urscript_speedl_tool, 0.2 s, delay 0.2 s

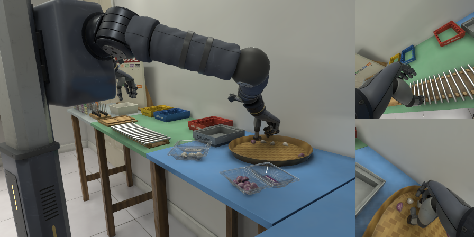R 320 333 1032, 0 100 0, 84 0 55, 19, tips 17 23 106, 17 71 107, 7 43 74, -10 40 66, -22 39 59. L -245 167 1283, 0 100 0, -65 0 -76, 60, tips 15 -10 124, 21 -84 125, 4 -84 125, -12 -85 122, -27 -87 109. Camera 352, -1 22 98, 100 5 0

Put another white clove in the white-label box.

speedl(in_tool([0.000, 0.000, 0.000, 0.00, 0.00, 0.00]), a=5) # right
rq_move(204) # right
set_thumb([0.000, 0.000, 0.000]) # right
set_index([0.000, 0.000, 0.000]) # right
set_middle([0.000, 0.000, 0.000]) # right
set_ring([0.000, 0.000, 0.000]) # right
set_little([0.000, 0.000, 0.000]) # right
speedl(in_tool([0.000, 0.000, 0.000, 0.00, 0.00, 0.00]), a=5) # left
rq_move(97) # left
set_thumb([0.000, 0.000, 0.000]) # left
set_index([0.000, 0.000, 0.000]) # left
set_middle([0.000, 0.000, 0.000]) # left
set_ring([0.000, 0.000, 0.000]) # left
set_little([0.000, 0.000, 0.000]) # left
